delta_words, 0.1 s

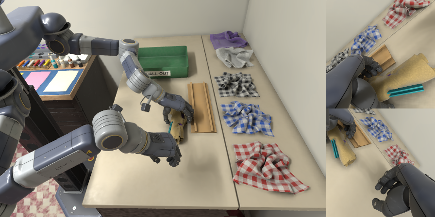R -38 533 336, 0 100 0, 92 0 38, 17, tips 15 31 124, 21 63 125, 4 62 126, -13 63 122, -28 64 109. L 21 616 559, 12 99 -1, -99 12 6, 73, tips 15 -3 124, 21 -90 125, 4 -90 125, -13 -91 122, -28 -93 108. Base. Camera 641, -5 70 72, 100 7 0

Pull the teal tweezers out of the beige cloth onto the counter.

R right 0 open 1t500500500i500500500m500500500r500500500l500500500 L left 1 up 7 tipleft 1 close 1t500501500i499500501m500500500r500500500l500500500 B500500500
